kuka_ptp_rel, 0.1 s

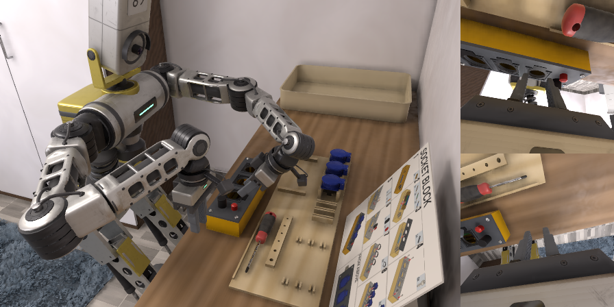R joints 88 62 -74 121 -83 103 64, 365 -242 132, 0 0 -100, -7 -100 0, 24. L joints 91 -7 -101 43 -51 112 -130, 409 -30 90, -66 4 -75, -6 -100 0, 36. Torso joints 321. Base. Camera 675 -836 707, -31 80 -51, 94 34 -4

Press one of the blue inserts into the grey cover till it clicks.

L: PTP_REL {A1 1.44, A2 1.02, A3 -0.08, A4 -0.64, A5 -1.62, A6 -0.11, A7 -1.71}
L: GRIP(55.9)
